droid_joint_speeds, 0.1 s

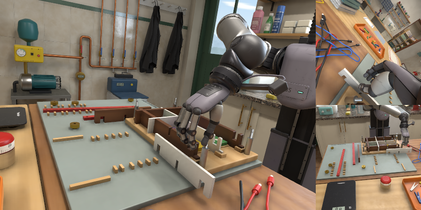R joints 111 0 56 64 88 56 -107, 628 79 98, -1 0 -100, 100 -7 -1, 17, tips 13 25 104, 17 55 106, 4 55 105, -11 56 102. Torso joints 756. Base. Camera 915 344 261, -55 -80 -25, -84 54 12

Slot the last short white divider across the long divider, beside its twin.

[-0.07, -0.01, -0.05, 0.01, -0.07, -0.07, 0.07, 0.79, 0.000, 0.000, 0.000, 0.000, 0.000, 0.000, 0.000, 0.000, 0.000, 0.000, 0.000, 0.000, 0.000, 0.000, 0.000, 0.00]
